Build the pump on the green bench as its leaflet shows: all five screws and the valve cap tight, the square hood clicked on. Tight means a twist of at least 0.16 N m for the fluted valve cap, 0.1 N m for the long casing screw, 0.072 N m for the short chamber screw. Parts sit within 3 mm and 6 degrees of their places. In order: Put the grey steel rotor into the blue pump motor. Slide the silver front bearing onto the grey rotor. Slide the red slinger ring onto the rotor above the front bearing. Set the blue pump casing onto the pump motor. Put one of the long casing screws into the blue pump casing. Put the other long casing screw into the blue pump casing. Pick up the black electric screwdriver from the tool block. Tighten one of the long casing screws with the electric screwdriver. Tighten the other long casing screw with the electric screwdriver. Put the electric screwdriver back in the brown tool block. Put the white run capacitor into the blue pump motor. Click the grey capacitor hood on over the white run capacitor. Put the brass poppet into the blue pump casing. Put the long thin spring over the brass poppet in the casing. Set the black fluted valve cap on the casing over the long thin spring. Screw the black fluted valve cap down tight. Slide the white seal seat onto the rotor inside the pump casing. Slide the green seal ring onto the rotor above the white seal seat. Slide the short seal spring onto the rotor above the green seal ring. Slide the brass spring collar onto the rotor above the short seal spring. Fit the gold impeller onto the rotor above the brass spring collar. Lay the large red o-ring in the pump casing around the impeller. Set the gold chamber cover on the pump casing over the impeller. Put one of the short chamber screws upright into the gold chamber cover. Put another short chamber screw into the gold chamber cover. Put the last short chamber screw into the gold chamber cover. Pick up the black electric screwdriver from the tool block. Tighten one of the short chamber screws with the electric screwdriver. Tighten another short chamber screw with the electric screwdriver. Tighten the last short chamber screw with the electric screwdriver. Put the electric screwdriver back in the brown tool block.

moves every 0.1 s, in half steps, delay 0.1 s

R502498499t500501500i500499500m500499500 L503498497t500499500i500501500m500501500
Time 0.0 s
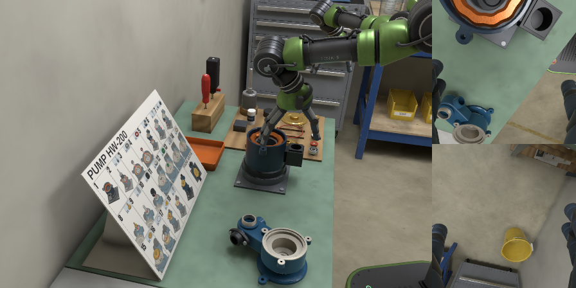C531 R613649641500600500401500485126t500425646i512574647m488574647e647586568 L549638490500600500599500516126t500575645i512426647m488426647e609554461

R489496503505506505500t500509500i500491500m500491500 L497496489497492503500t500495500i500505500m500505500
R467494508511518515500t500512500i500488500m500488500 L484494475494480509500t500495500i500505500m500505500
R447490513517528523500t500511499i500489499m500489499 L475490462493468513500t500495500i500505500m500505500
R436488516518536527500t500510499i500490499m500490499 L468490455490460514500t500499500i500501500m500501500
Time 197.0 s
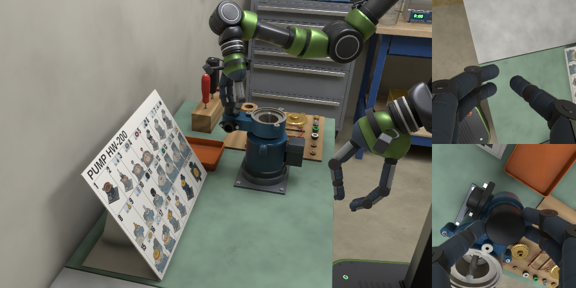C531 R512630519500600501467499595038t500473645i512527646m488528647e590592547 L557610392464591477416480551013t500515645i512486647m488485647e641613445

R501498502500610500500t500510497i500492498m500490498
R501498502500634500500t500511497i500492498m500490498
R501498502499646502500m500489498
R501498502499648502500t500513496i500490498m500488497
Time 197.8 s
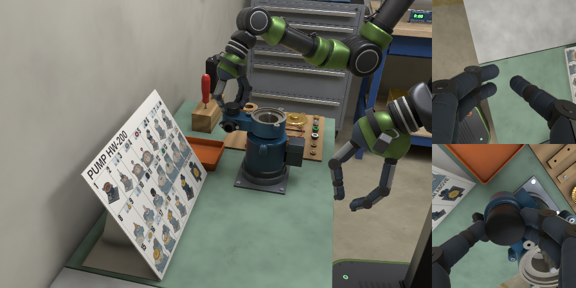C531 R511630520502600500586498551037t500473645i512526646m488528647e606602546 L557610392464591477416480551013t500515645i512486647m488485647e641613445

R502496501500478500500t500498500i500502500m500502500
R502498501500432500500t500497500i500503500m500503500
R502498501502394501500t500497500i500503500m500503500
R502498499500370500500t500497500i500503500
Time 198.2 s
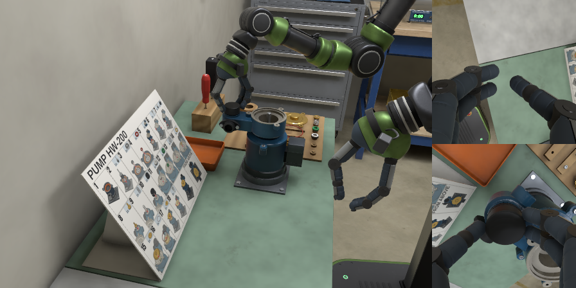C531 R511630519502600501578498563043t500470645i512529646m488531647e604601547 L557610392464591477416480551013t500515645i512486647m488485647e641613445

R502498499499356502500
R502498499498354501500t500498500
R502498501498364499500i500501500
R504498501498384499500t500503500i500496500m500496500
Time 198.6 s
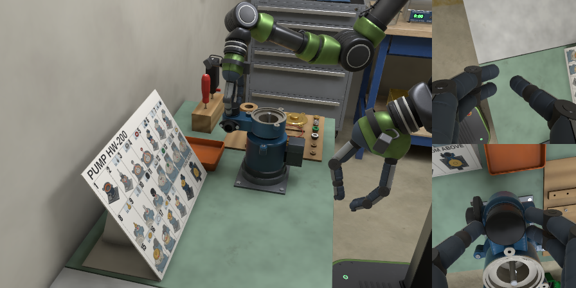C531 R511630519500600502498498600047t500467645i512531646m488532647e594595547 L557610392464591477416480551013t500515645i512486647m488485647e641613445

R504496501499420498500t500504500i500495500m500495500
R504498501499456498500m500495500
Rt500504500i500495500m500495500
R502498501500500500500t500504500m500499500
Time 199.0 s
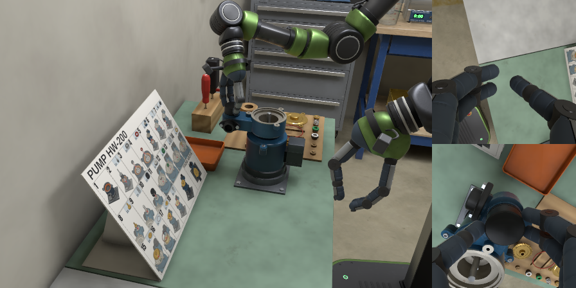C531 R512630519500600501463499593039t500471645i512527647m488528647e589591547 L557610392464591477416480551013t500515645i512486647m488485647e641613445

R502498501500534500500t500502500i500498500m500497500
R502498501500572500500t500508498i500494498m500493498
R499500502500610500500t500511497i500492498m500490497
R501500502500634500500t500510497
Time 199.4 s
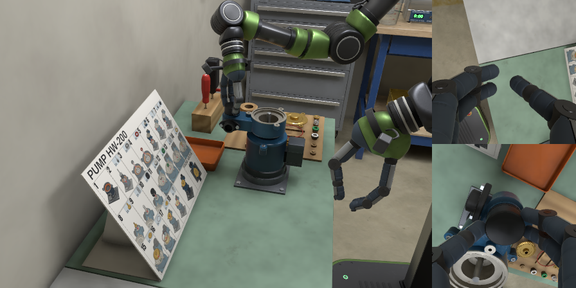C531 R511630519500600502486498599037t500472645i512526646m488527647e593595547 L557610392465591477416480551013t500515645i512486647m488485647e641613445

R501498502499646502500t500511497i500491498m500490498
R501498502499648502500t500512497i500490498m500489498
R499498502499638504500t500514496i500489497m500487497
R500498500499618504500t500516495i500488496m500486496
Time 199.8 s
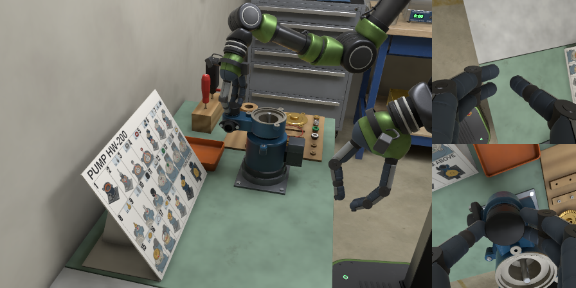C531 R511630519502600501572498570036t500473645i512525646m488527647e603601547 L557610392464591477416480551013t500515645i512486647m488485647e641613445

R500498500499580504500
hold
Rt500515496
hold
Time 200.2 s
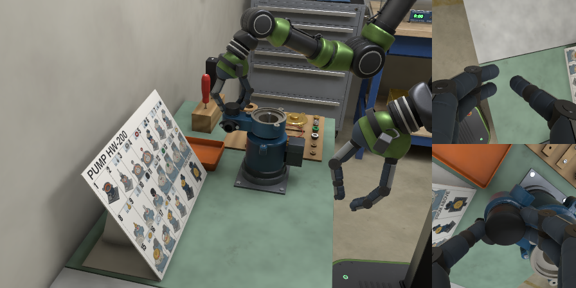C531 R511630520501600500591499541036t500474645i512526646m488527647e606602545 L557610392464591477416480551013t500515645i512486647m488485647e641613445

hold
R502496501500498500500t500511497i500490498m500489497
R502496501500490500500t500504499i500496499m500496499
R502496501500462500500t500499500i500501500m500501500
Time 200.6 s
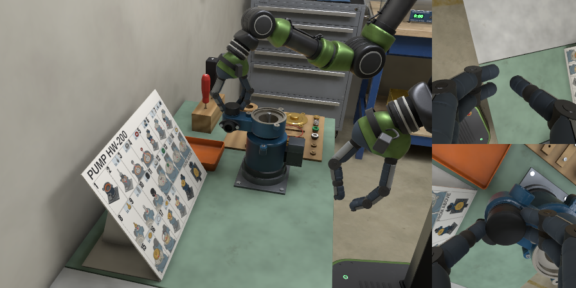C531 R511630519501600500590499543037t500473645i512527646m488528647e606602545 L557610392464591477416480551013t500515645i512486647m488485647e641613445

R502496501500428500500t500498500i500502500m500502500
R504498499500394500500t500497500i500503500m500503500
R504498499500370500500t500496500i500503500m500504500
R504498501499356502500m500503500
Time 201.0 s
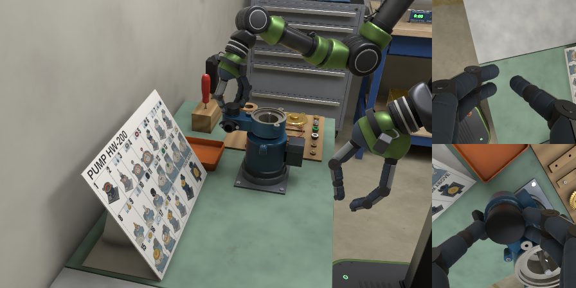C531 R512630519502600502558498582043t500470645i512530646m488531647e602600547 L557610392464591477416480551013t500515645i512486647m488485647e641613445

R502498501498352501500i500502500
R502498501498364499500t500498500i500502500
R504498499499384498500t500503501i500496500m500495500
R504496499499420498500t500504501
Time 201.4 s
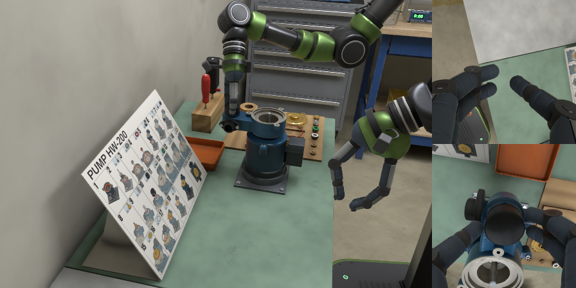C531 R511630519499600502481498598046t500468645i512531646m488532647e592594547 L557610392464591477416480551013t500515645i512486647m488485647e641613445

R504496501498456499500i500495500m500495500
R504498501498482499500t500505500i500495500m500495500
R501498502500500500500t500506498i500496499m500496499
R501498502500534500500t500512496i500491497m500492497
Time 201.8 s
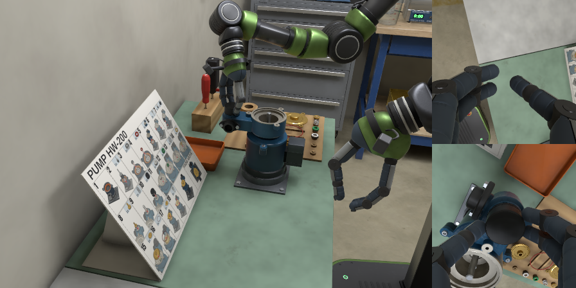C531 R512630519499600501463499593039t500472646i512528647m488527647e589592547 L557610392464591477416480551013t500515645i512486647m488485647e641613445

R501500502500574500500t500516494i500487496m500488496
R499498502500610500500i500488497
R499498502500634500500t500516495i500488497m500488497
R501498502498646499500
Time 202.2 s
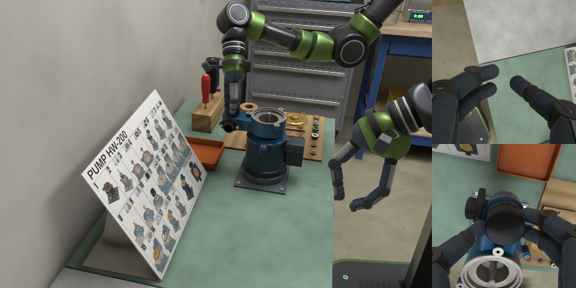C531 R511630519501600502526498596036t500473645i512526646m488526646e596597548 L557610392464591477416480551013t500515645i512486647m488485647e641613445

R501498502498648501500
R501498502498636501500
R501496502499618502500t500512497i500491498m500491498
R501496502499578502500t500504499i500497499m500497499
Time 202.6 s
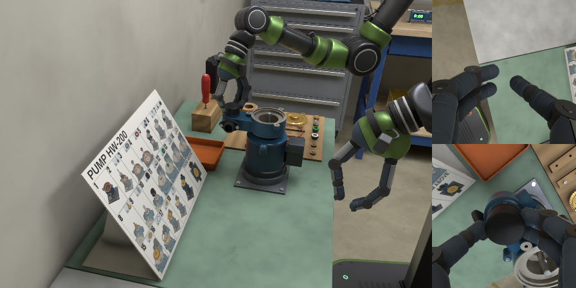C531 R511630519502600500582498557037t500473645i512526646m488527646e605602546 L557610392465591477416480551013t500515645i512486647m488485647e641613445

R500496500501532502500t500499500i500501500m500501500
R502496501499478502500t500498500i500502500m500502500
R502496501499432502500t500497500i500503500m500503500
R504498501500394500500t500497500
